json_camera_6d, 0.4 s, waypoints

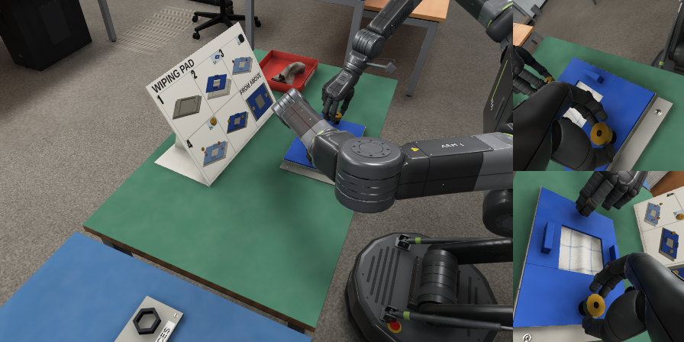R 250 -173 1118, -1 70 71, -77 45 -45, 32, tips 15 23 125, 24 70 125, 6 70 126, -10 40 64, -21 39 59. L 168 -42 988, -1 71 71, -77 45 -45, 31, tips 16 -24 124, 24 -70 125, 7 -69 125, -10 -41 60, -22 -40 53. Base. Camera 720, 0 -71 -71
{"right": {"position": [0.250, -0.173, 1.118], "rotation": [0.636, 0.552, -0.539, -0.772, 0.449, -0.451], "gripper": 0.032, "thumb": [0.015, 0.023, 0.125], "index": [0.024, 0.070, 0.125], "middle": [0.006, 0.070, 0.126], "ring": [-0.010, 0.040, 0.064], "little": [-0.021, 0.039, 0.059]}, "left": {"position": [0.168, -0.042, 0.988], "rotation": [0.637, 0.547, -0.543, -0.771, 0.447, -0.454], "gripper": 0.031, "thumb": [0.016, -0.024, 0.124], "index": [0.024, -0.070, 0.125], "middle": [0.007, -0.069, 0.125], "ring": [-0.010, -0.041, 0.060], "little": [-0.022, -0.040, 0.053]}, "base": [0.000, 0.000, 0.000]}

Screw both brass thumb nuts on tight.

{"right": {"position": [0.251, -0.174, 1.119], "rotation": [0.898, 0.315, -0.309, -0.441, 0.638, -0.632], "gripper": 0.032, "thumb": [0.015, 0.023, 0.125], "index": [0.024, 0.070, 0.125], "middle": [0.006, 0.070, 0.125], "ring": [-0.010, 0.040, 0.065], "little": [-0.021, 0.039, 0.059]}, "left": {"position": [0.168, -0.043, 0.988], "rotation": [0.898, 0.315, -0.306, -0.439, 0.637, -0.633], "gripper": 0.031, "thumb": [0.016, -0.024, 0.124], "index": [0.024, -0.071, 0.125], "middle": [0.007, -0.070, 0.125], "ring": [-0.010, -0.041, 0.063], "little": [-0.022, -0.040, 0.058]}, "base": [0.000, 0.000, 0.000]}
